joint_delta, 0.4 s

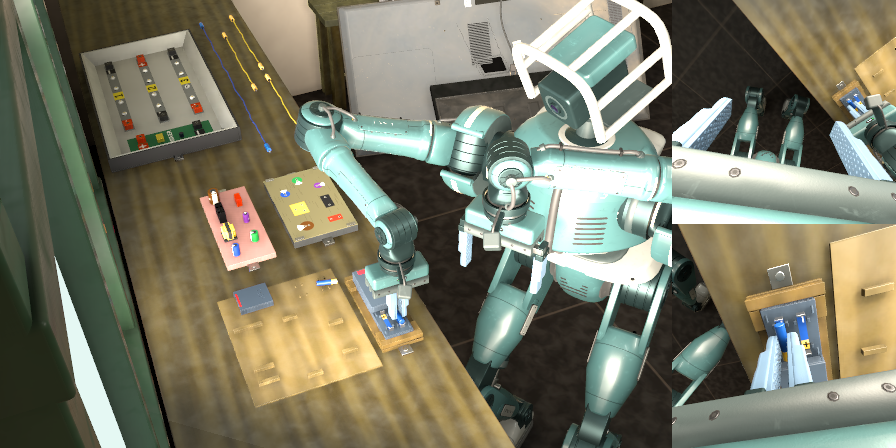R joints 116 55 -114 125 -80 80 12, 364 -208 43, 0 0 -100, 82 -58 0, 9. L joints 140 10 -108 75 138 -97 60, 416 19 302, 0 0 -100, 0 -100 0, 110. Torso joints 254. Base. Camera 1337 416 1241, -60 -47 -64, -57 82 -6

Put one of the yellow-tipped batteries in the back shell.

R490495477500479475503491 L499498500497500499499500 B500500500
